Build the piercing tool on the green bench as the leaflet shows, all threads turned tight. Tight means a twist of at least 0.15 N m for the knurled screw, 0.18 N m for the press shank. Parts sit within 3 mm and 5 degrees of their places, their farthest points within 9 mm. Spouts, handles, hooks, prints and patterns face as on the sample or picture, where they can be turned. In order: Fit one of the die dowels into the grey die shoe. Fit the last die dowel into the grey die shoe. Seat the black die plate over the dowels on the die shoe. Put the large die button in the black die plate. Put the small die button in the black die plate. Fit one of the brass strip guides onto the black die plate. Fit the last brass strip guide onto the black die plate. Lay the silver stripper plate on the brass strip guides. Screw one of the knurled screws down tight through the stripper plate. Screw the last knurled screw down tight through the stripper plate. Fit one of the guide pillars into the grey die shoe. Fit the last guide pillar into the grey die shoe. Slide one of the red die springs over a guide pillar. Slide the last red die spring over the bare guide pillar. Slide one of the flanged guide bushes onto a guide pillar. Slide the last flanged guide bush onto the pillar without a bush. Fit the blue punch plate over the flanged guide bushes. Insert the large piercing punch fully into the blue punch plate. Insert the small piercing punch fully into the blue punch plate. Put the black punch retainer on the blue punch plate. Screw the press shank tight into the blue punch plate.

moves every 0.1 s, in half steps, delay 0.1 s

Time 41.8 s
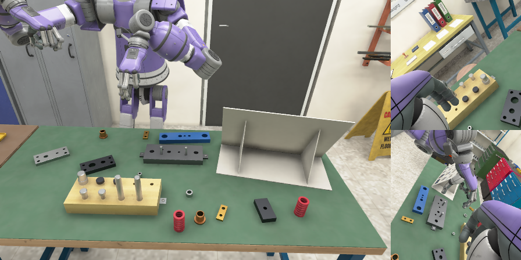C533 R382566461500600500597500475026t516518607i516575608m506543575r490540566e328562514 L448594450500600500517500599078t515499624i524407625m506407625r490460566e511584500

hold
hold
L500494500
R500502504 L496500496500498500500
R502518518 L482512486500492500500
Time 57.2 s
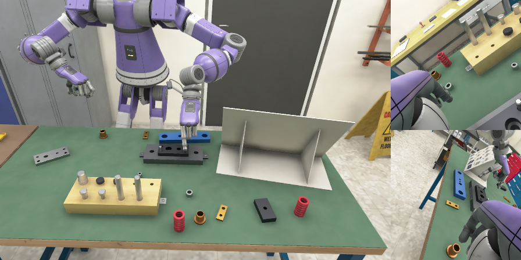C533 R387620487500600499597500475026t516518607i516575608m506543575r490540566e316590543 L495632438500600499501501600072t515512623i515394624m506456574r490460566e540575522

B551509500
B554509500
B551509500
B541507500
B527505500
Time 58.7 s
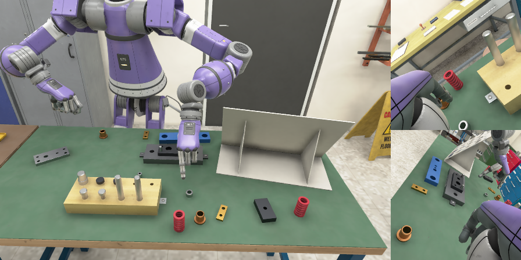C533 R387620457500600500597500475026t516518607i516575608m506543575r490540566e316590514 L495633408500600500501500600072t515512623i515394624m506456574r490460566e540575493

L506508486500488500500t501492501i500503501
L512516474500474500500t501486502i500508502
L514522468500468500500t501485500i500511502
L514524468500468500500t500487494i500512501
L512528470500468500500t500488487i500511494
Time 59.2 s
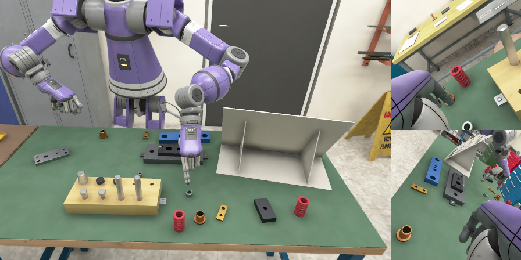C533 R387621457500600500597500475026t516518607i516575608m506543575r490540566e316590514 L498636403500600500483500599053t516498624i515404626m506456574r490460566e535582489

L510530474500468500500t500489484i500510491
L510534478500468500500t500495490i500510484
L508536484500470498500t500495493i501510486
L504536490498474498500t500495498i500503502m500500499
L502532496498480500500t500499499i500499500m501500500
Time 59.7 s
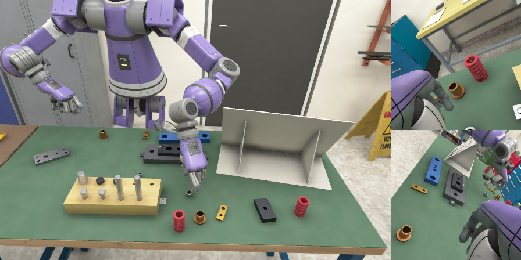C533 R387620457500600500597500475026t516518607i516575608m506543575r490540566e316590514 L500645397500600500456500590030t516485608i516422609m506456574r490460566e526591485

L502520500500490500500t500500501i500500499
Lt500494498i501510490m500500498r500500498
Lt500500499i500499498m499500500r500500501
Lt500499499i500500499r500500501
L500502500t501500500i500502500r500500501
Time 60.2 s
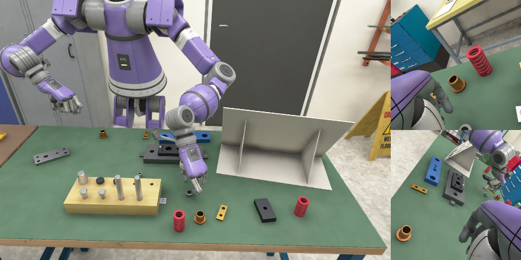C533 R387620457500600500597500475026t516518607i516575608m506543575r490540566e316590514 L500649397500600500450500586025t516481607i516425608m506456573r490460565e525592484

L500512500t501496500i501502499m500500501
L500524500i501504499
L500530500t500496500i500505500
L500528500t500498500i500505500
L500520500i500505500
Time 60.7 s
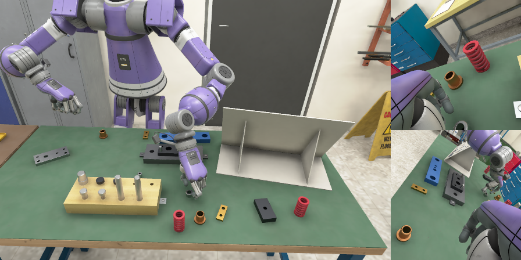C533 R387621457500600500597500475026t516518607i516575608m506543575r490540566e316590514 L500654397500600500450500587018t517477607i517430608m506457574r490460566e523594485

L500514500t501498500i501505500
Lt501497500i501505500
L500502500t500497500i500505500
Lt500497500i500505500
Lt500497500i500505500
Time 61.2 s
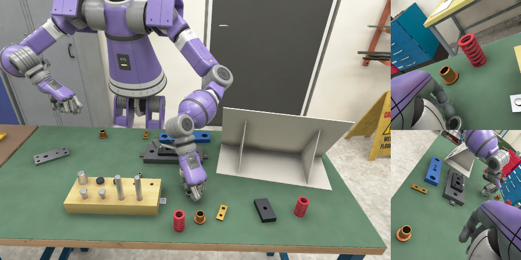C533 R387620457500600500597500475026t516518607i516575608m506543575r490540566e316590514 L500656397500600500450500586012t517474607i518436608m506457574r490460566e523595485

Lt500497500i501505500
Lt500499499i500502499
Lt500497498i501504497m500500498r500500498
Lt501494497i501506496m500500497r500500497
hold
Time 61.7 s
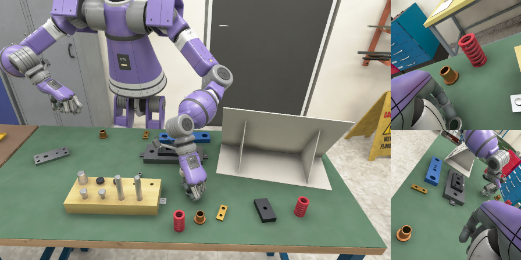C533 R387621457500600500597500475026t516518607i516575608m506543575r490540566e316590514 L501656397500600500450500586009t517472606i518438608m506457573r490460565e523595485

Lt500493498i501508497m500500497r500500497
Lm500500497r500500497
Lt500494497m500500497
Lm500500497r500500497
L500498500
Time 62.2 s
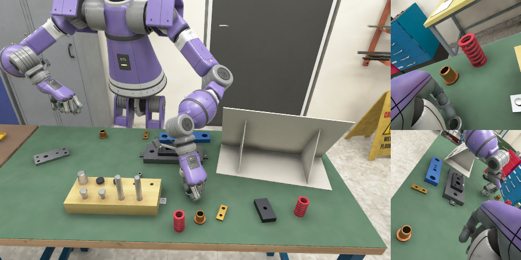C533 R387621457500600500597500475026t516518607i516575608m506543575r490540566e316590514 L500656397500600500450500586008t517470607i518438608m506457568r490460560e523595485

L498482504500504500500m501500497r500499497
L496464508500510500500
L490456524500518500500m500500497r500499498
L482456542500524500500e546462524
L475460562500530500500
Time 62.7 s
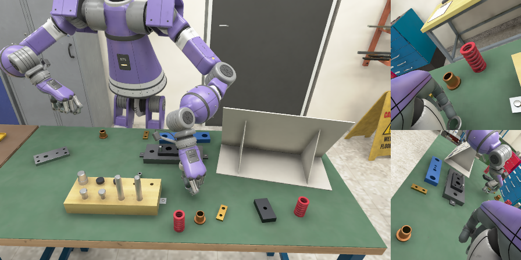C533 R387621457500600500597500475026t516518607i516575608m506543575r490540566e316590514 L499649400500600500458500591008t518470607i518438608m507457565r490458557e529590488

L469466572500534500500m500499499r500499499
L465474578502534500500
L463480580502534500500
L465484580502534502500
L465488582502536502500
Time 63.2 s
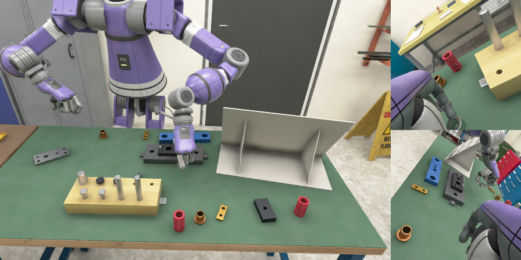C533 R387621457500600500597500475026t516518607i516575608m506543575r490540566e316590514 L490641420501600499487501599008t518470607i518438608m506456563r490457556e541577498

L465494582500534502500
L463500582500534500500
L469506570502530500500
L475514558502526500500
L484522538502520502500
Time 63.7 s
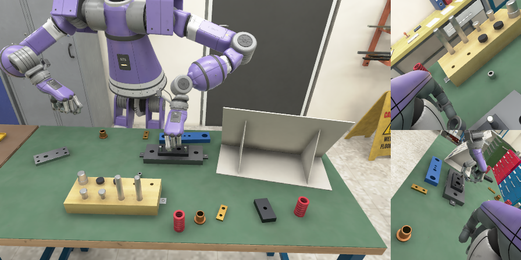C533 R387621457500600500597500475026t516518607i516575608m506543575r490540566e316590514 L482641440501600500517500598008t518470607i518438608m506456563r490457556e546567503

L490526522500514502500
L496518508500506500500
L500508504
hold
L500500500
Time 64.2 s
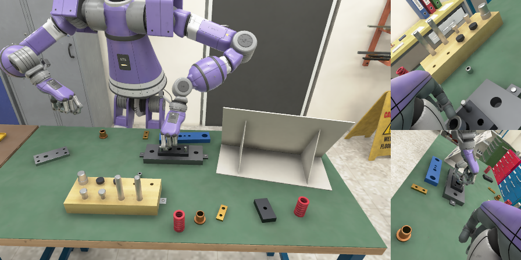C533 R387620457500600500597500475026t516518607i516575608m506543575r490540566e316590514 L480645444500600500525500597008t518470607i518438608m506456563r490457556e546568504

hold
L500504500498500500500
L500508500
L500510500498500500500
L500508500
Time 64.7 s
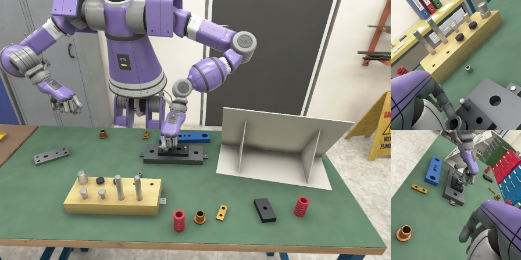C533 R387621457500600500597500475026t516518607i516575608m506543575r490540566e316590514 L480646444500600498525502597008t518470607i518438608m506456563r490457556e546569505

L500510500
L500510500
hold
hold
hold
Lt500497499i501505498
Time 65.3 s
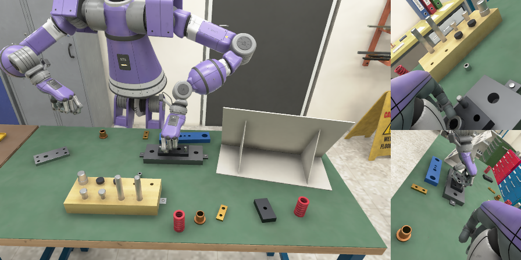C533 R387621457500600500597500475026t516518607i516575608m506543575r490540566e316590514 L480648444500600498525502597008t518470607i518438608m506456563r490457556e545570505

Lt500501500i500501500
Li500499500
Lt500502500i500498500
Lt500502500i500497500
hold
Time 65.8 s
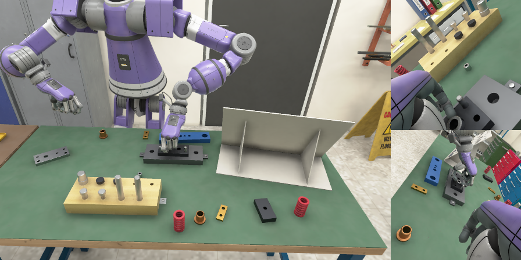C533 R387621457500600500597500475026t516518607i516575608m506543575r490540566e316590514 L480648444500600498525502597012t517472607i518436608m506456563r490457556e545570505

Lt500502500
hold
L500492500
L500480502496500502500i499499500
L500478502t500498500m500501504r500501503
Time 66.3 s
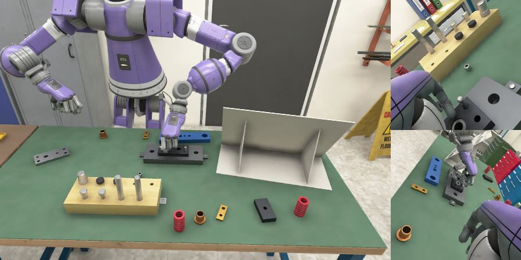C533 R387621457500600500597500475026t516518607i516575608m506543575r490540566e316590514 L480646444499600497525503597014t518474607i518435608m506456563r490457556e546568505

L500488502t500498499m500501507r500502506
Li500500499m500501507r500503507
Lm500500506r500501506
Lm500500504r500500504
L500504500t500495500i501505500m500500504r500500503
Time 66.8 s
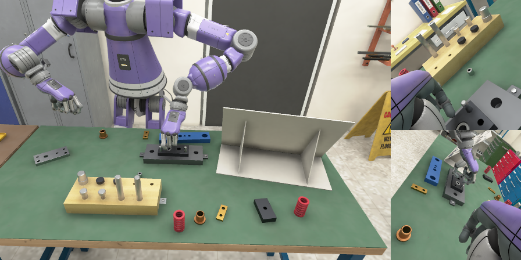C533 R387621457500600500597500475026t516518607i516575608m506543575r490540566e316590514 L479644444499600497525503597012t518472606i517434608m506457572r490460564e546567505

L498510502r500500502
L498512502
Lt500498500i500505500
L500502500i500505500
L500502500t500498500i500505500
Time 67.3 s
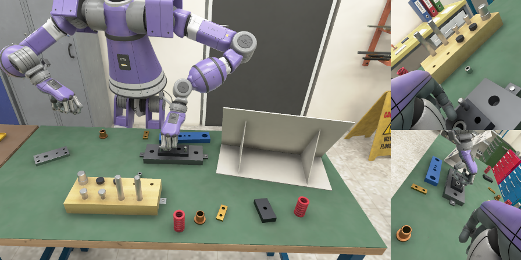C533 R387620457500600500597500475026t516518607i516575608m506543575r490540566e316590514 L479646445499600497525503597003t518467606i518441608m506457575r490460566e546568505

L500506500t500497500i501505500
L500510500t500496500i501505500
L500510500i501505500
L502510500t500497500
L502512500t500497500
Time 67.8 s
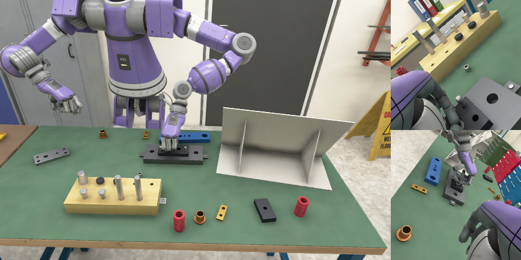C533 R387620457500600500597500475026t516518607i516575608m506543575r490540566e316590514 L479648444499600496526504597000t518463606i520448608m506457575r490460566e546570505

L502516502500500500500t500497500
L502522504t500497500
L502528506t500497501
L502530506
L504530506t500498502
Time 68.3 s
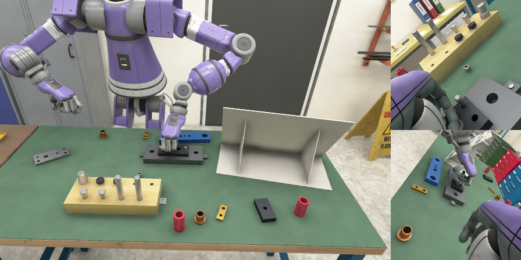C533 R387621457500600500597500475026t516518607i516575608m506543575r490540566e316590514 L479649444498600495526505596000t517459604i520449606m506457575r490460566e545571506

hold
hold
L502516502t501506502i499494502
L500500500t501512503i498488502
L500482498t500516503i497481502
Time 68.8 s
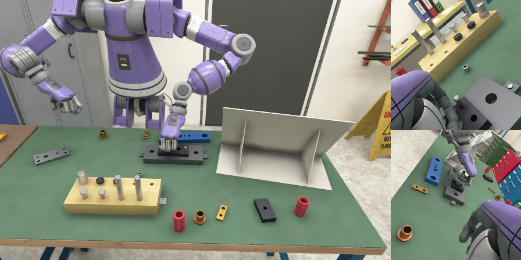C533 R387621457500600500597500475026t516518607i516575608m506543575r490540566e316591514 L479649445499600497526503597000t518461604i520446605m506457575r490460566e545571505

L496462496t499521503i496476502
L484452496498502500500t499513501i498488500
L470450492500506500500t499506499i499497500
L446456481500512500500t499500499i500502500
L424462471500516500500t500499499e466564464
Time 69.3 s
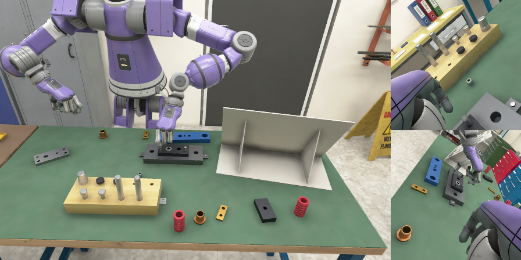C533 R387620457500600500597500475026t516518607i516575608m506543575r490540566e316590514 L472637442499600496530504595023t516480607i516427608m506457575r490460566e545571503

L414474461502524498500t500499500i500501500
L416480453502532498500
L430490451502536498500
L450496454500538500500
L470504460500538500500
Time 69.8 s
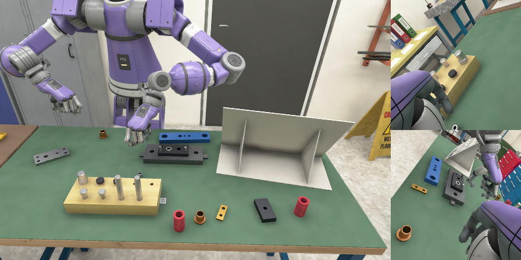C533 R387620457500600500597500475026t516518607i516575608m506543575r490540566e316590514 L453633430500600498556502583022t516479607i517428608m506457575r490460566e533585489

L484508462500536500500
L492512464500538500500
L500512468500538500500
L506514474500538500500
L510514478500536500500
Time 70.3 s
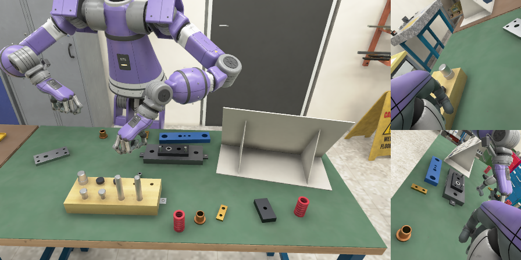C533 R387620457500600500597500475026t516518607i516575608m506543575r490540566e316590514 L451635422499600499581501559022t516479607i517428608m506457575r490460566e529584482

L510516480500538498500
L510516484500538498500
L510518488500538500500
L510518490500538500500
L510518490500538498500
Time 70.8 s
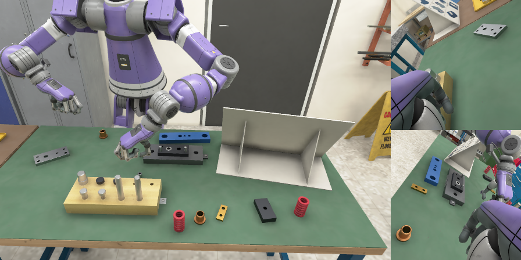C533 R387620457500600500597500475026t516518607i516575608m506543575r490540566e316590514 L454640417499600499596501528022t516479607i517428608m506457575r490460566e525584478

L510516490500538498500
L508518492500538498500
L506518494500538500500
L506520496502538500500
L504518498500536500500
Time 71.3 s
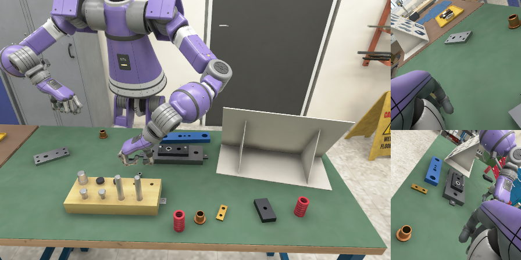C533 R387620457500600500597500475026t516518607i516575608m506543575r490540566e316590514 L456645416499600500600501493022t516479607i517428608m506457575r490460566e518587472

L502520498500532498500
L500522500500528498500
L500514500500516500500
hold
hold
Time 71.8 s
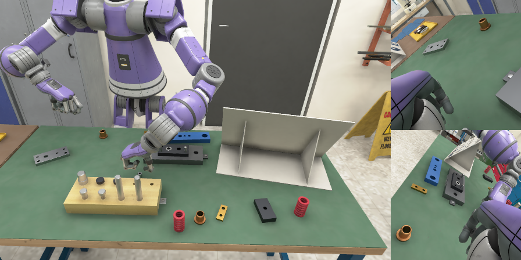C533 R387620457500600500597500475026t516518607i516575608m506543575r490540566e316590514 L456648415499600500597501474022t516479607i517428608m506457575r490460566e513588469

L500512500t500497500i500503500
L500526498t501495500i501505500
L500532500
L500528500i501505500
L500520500t500498500i500505500
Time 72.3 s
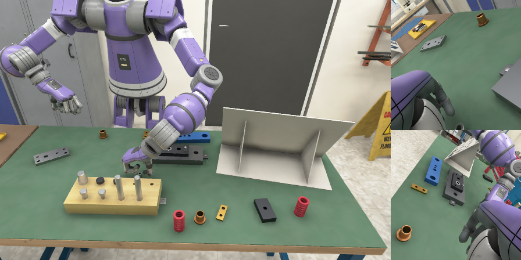C533 R387621457500600500597500475026t516518607i516575608m506543575r490540566e316590514 L456654415499600500597501474015t517474607i518433608m506457575r490460566e511590469

L500514500i500505500
L500508500t500498500i500505500
Lt500497500i500505500
Lt500496500i500505500
Lt500496500i500505500
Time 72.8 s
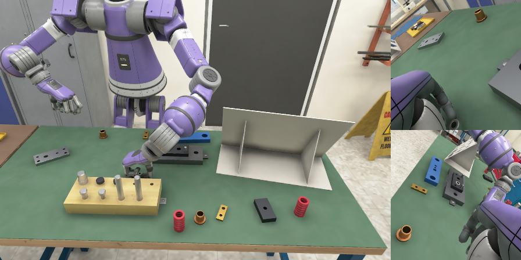C533 R387620457500600500597500475026t516518607i516575608m506543575r490540566e316590514 L456656415500600500597500474007t517471607i518440608m506457575r490460566e510591469

Lt501496500i501505500
Lt500500499i500501499
Lt501498498i501503498m500500499r500500499
Lt500495497i501505497m500500497r500500497
Lt501493497i501506497
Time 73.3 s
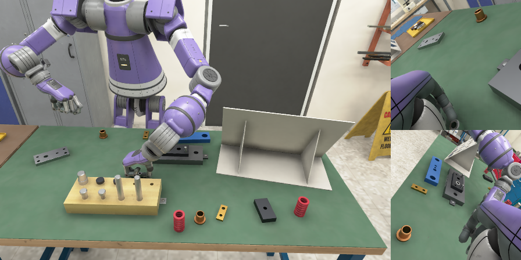C533 R387621457500600500597500475026t516518607i516575608m506543575r490540566e316590514 L456656415500600500597500474004t518468606i519442608m506457574r490460565e510591469

Lt500495498m500500497r500500497
Lt500494497i501508496m500500497r500500497
Lm500500497
Lm500500497r500500497
L500496500m500500497r500499497
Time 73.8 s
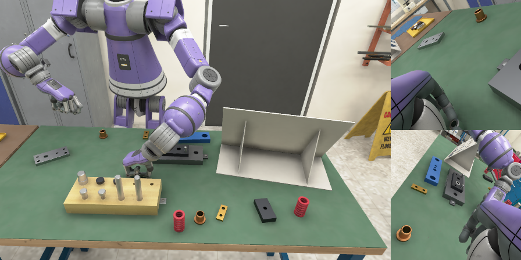C533 R387621457500600500597500475026t516518607i516575608m506543575r490540566e316590514 L456656415500600500597500474003t518467606i518442608m506457568r490460560e510591469

L500478502
L502458508m500500497r500499497
L506442522500502500500e538472508
L508434540500504500500m500500497r500499498
L513428558500506500500
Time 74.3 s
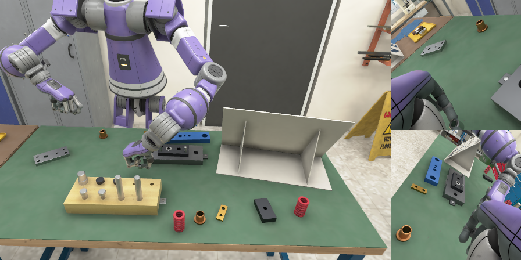C533 R387620457500600500597500475026t516518607i516575608m506543575r490540566e316590514 L457644420500600499596500473003t518467606i518442608m507457565r490458557e518586471

L517430574502506500500
L523430582502510500500t500495498m500499499r500499499
L529436586502512500500
L535440584502512500500
L543444584502514500500
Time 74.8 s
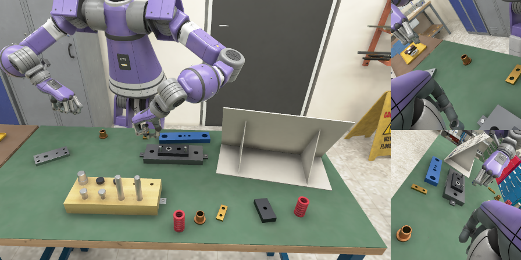C533 R387621457500600500597500475026t516518607i516575608m506543575r490540566e316590514 L465625444500600499593499463003t518467606i518442608m507456563r490457555e534575483

L559452573
L573464557502502502500
L578498521502488502500
L572528487502474500500
L554544471502466500500
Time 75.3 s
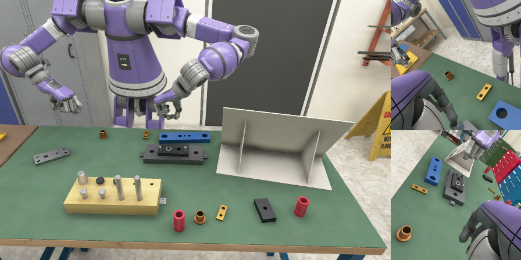C533 R387621457500600500597500475026t516518607i516575608m506543575r490540566e316590514 L483623451500600500596500473003t518467606i518442608m507456563r490457555e546559498

L534544472500464500500
L520542478500462500500
L512536484500462498500
L508534486500460498500
L506532488500462500500
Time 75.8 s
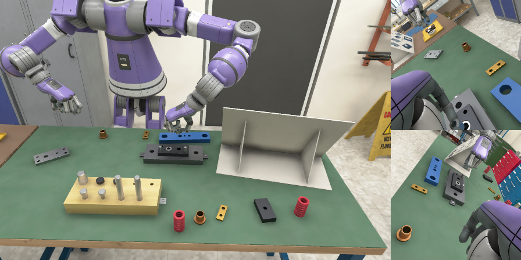C533 R387620457500600500597500475026t516518607i516575608m506543575r490540566e316590514 L487633446500600501600500504003t518467606i518442608m507456563r490457555e547557501

L506532492498462500500
L504530494498462500500
L502528496500462500500
L500528496500464500500t499495497i502509495m500499500
L502530498498466500500
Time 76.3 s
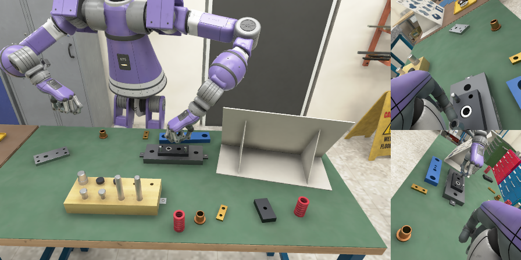C533 R387620457500600500597500475026t516518607i516575608m506543575r490540566e316590514 L488641444500600501592500538003t518467606i518442608m507456563r490457555e548556503

L500530500498472500500
L500516500500484500500
hold
hold
L500500500
L500502500498500500500
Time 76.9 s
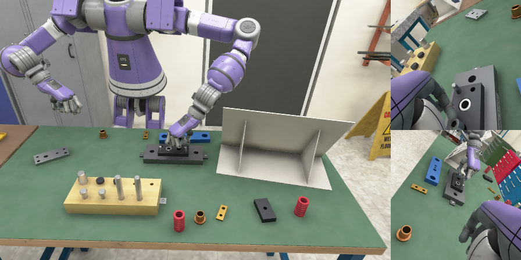C533 R387621457500600500597500475026t516518607i516575608m506543575r490540566e316590514 L488645444500600500586500550003t517467606i519442608m506455563r490457555e548556503

L500504500492500504500
L500508498486500506500
L500510498490500504500
L500510500
L500510500
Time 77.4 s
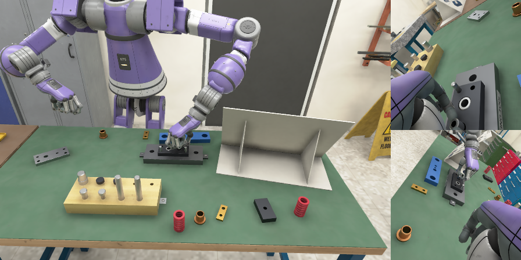C533 R387621457500600500597500475026t516518607i516575608m506543575r490540566e316590514 L488647443497600493586506550003t517467606i519442608m506455563r490457555e548556504

L500510500
hold
hold
hold
Lt500498499i501505498
Lt501500500i500501500
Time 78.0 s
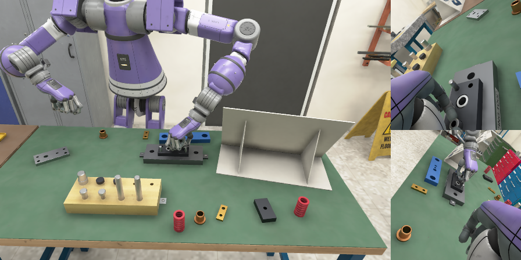C533 R387621457500600500597500475026t516518607i516575608m506543575r490540566e316590514 L488648443497600493586506550003t517467606i519442608m506455563r490457555e548557503

Lt500501500i500499500
Lt500502500i500498500
Lt500503500i500498499
hold
Lt500502500i500499500
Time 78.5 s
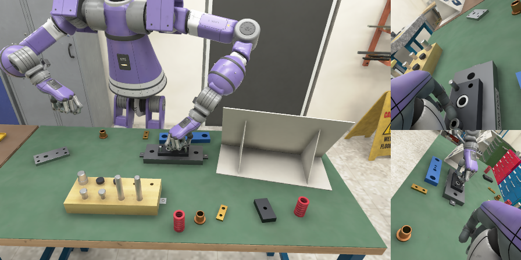C533 R387621457500600500597500475026t516518607i516575608m506543575r490540566e316590514 L488648443497600493586506550008t518470606i519439608m506455563r490457555e548557503

hold
L500492500502500500500
L500480502508500502500
L500476502508500502500t499499500i499498500m500501503r500501503
Lt500498500m500501506r500501505
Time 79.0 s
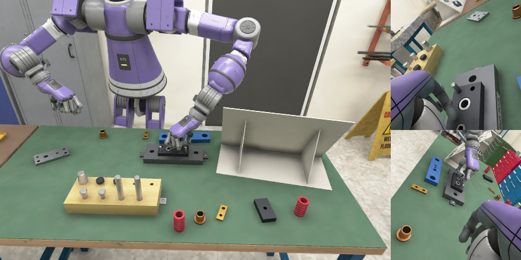C533 R387620457500600500597500475026t516518607i516575608m506543575r490540566e316590514 L488644444496600497586504550008t517470606i518438608m506455564r490458557e548555504

L500498500502500500500r500501505
L500500500m500500506r500501505
Lm500500505r500501505
L500504500t500495500i501506500m500500505r500501505
L500514502
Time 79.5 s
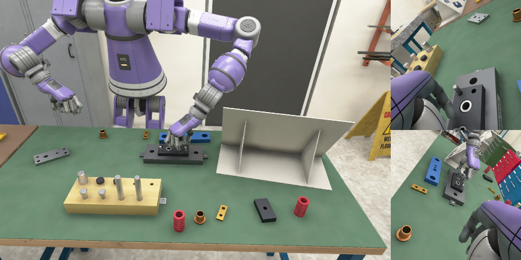C533 R387620457500600500597500475026t516518607i516575608m506543575r490540566e316590514 L488645444496600498586504550006t518468606i518438608m507456573r490459564e548555504

L500516502
L502510500i500506499
L502506500t500499500i500506499
L500508500t500499500
L500510500t500498500i501503500
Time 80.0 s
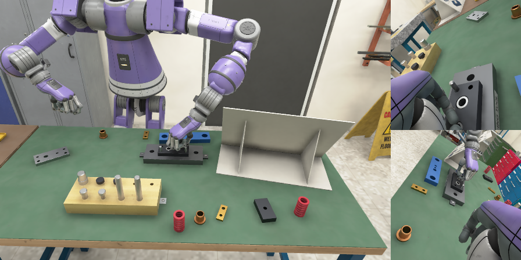C533 R387620457500600500597500475026t516518607i516575608m506543575r490540566e316590514 L488648444496600498586504550000t518463606i519447608m507456574r490459566e548557503

L500510500t500497500i500502500
L500512500t500496500
L502516502t500496500
L504520502
L506524502t500497501
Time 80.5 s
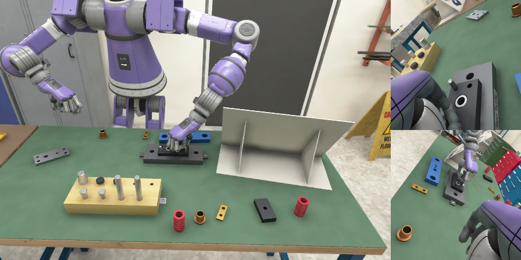C533 R387621457500600500597500475026t516518607i516575608m506543575r490540566e316590514 L488648444496600497586505551000t517460605i519449606m507456574r490459566e547558503

L506526504
hold
hold
L502514502t500508502i498490502
L500500500t500516502i497482502
L498480498t500517501i497475501
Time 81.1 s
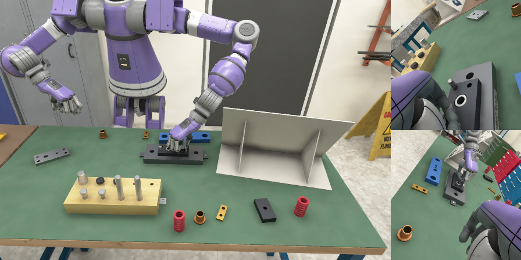C533 R387621457500600500597500475026t516518607i516575608m506543575r490540566e316590514 L488649444496600498586504551000t517460605i519446606m507456574r490459566e548558503

L496464498500498500500t500517502i497479500
L484458488500488500500t500507500i500495500
L470464476502476500500t500501500i501504500
L458472466502466500500i501507501
L454478460502462500500
